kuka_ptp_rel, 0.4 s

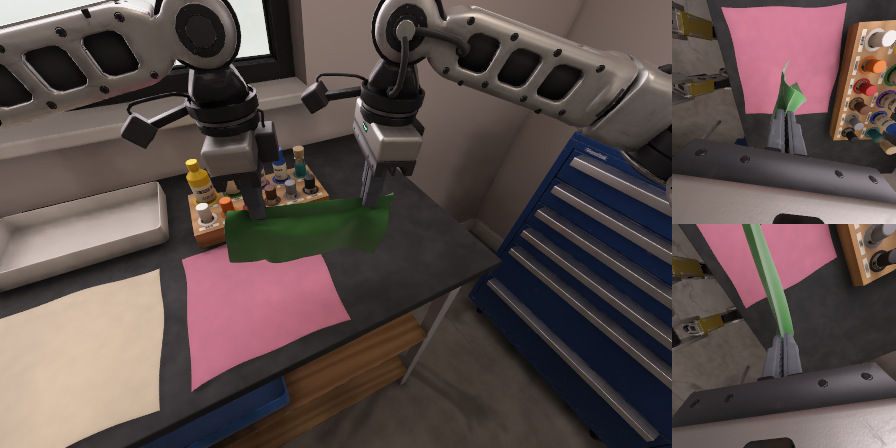R joints 89 34 -75 104 -86 100 -23, 425 -103 181, 1 8 -100, 100 4 1, 2. L joints 95 26 -82 100 97 -97 -13, 418 57 184, 0 -4 -100, 100 4 0, 2. Torso joints 442. Base. Head -8 45. Camera 121 -11 437, 70 -10 -71, -14 -99 0

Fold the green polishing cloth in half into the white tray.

R: PTP_REL {A1 0.59, A2 -2.63, A3 0.00, A4 1.38, A5 0.55, A6 0.15, A7 6.17}
R: GRIP(3.1)
L: PTP_REL {A1 0.02, A2 3.87, A3 0.84, A4 3.61, A5 0.60, A6 -0.87, A7 -1.76}
L: GRIP(3.1)
